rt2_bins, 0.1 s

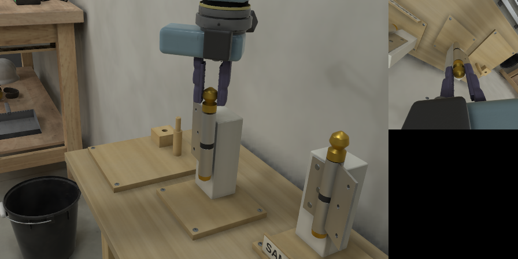R 618 -71 173, -1 -1 -100, -75 66 0, 20. Camera 332 -520 371, 44 79 -43, 88 -47 5

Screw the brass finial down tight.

0 127 128 128 126 129 85 218
